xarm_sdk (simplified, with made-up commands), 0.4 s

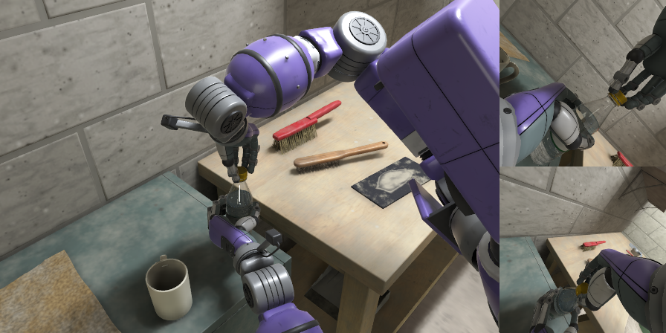R 485 -271 1101, 0 0 -100, -21 -98 0, 19, tips 9 30 123, 22 60 125, 4 68 126, -12 59 122. L 484 -277 1010, -18 -98 -11, -98 18 -5, 43, tips 14 -14 124, 21 -72 125, 4 -73 125, -12 -75 122. Camera 395 368 1585, 8 -80 -59, -100 -7 -4
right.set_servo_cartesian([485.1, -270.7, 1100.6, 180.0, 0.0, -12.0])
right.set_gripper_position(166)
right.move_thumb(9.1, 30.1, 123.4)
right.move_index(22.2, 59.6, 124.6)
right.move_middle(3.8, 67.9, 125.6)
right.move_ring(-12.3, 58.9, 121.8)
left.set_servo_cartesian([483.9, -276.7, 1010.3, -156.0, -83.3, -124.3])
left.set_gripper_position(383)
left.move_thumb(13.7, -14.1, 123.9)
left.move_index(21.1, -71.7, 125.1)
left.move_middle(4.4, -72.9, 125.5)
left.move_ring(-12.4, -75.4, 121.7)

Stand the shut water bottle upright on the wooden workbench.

right.set_servo_cartesian([484.3, -271.3, 1100.7, 180.0, -0.2, -12.8])
right.set_gripper_position(37)
right.move_thumb(23.0, 52.7, 115.5)
right.move_index(20.6, 48.3, 121.0)
right.move_middle(4.0, 54.5, 121.0)
right.move_ring(-12.3, 56.9, 121.8)
left.set_servo_cartesian([485.7, -276.9, 1009.0, -161.5, -83.5, -118.0])
left.set_gripper_position(251)
left.move_thumb(21.7, -43.1, 117.9)
left.move_index(20.3, -58.1, 121.8)
left.move_middle(4.7, -64.3, 122.9)
left.move_ring(-12.5, -70.2, 120.8)
